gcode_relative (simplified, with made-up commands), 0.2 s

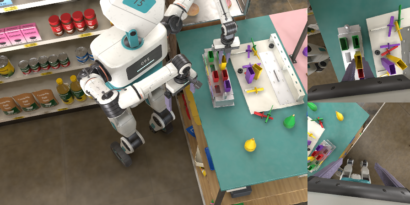R 373 14 367, 0 0 -100, 0 -100 0, 128. L 245 447 130, 0 0 -100, 56 83 0, 25. Base. Camera 964 -540 1728, -42 29 -86, 64 76 -6

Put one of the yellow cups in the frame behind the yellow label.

T2 G91 G1 X0.3 Y0.0 Z-21.8 A0.0 B0.0 C0.0 S21.0
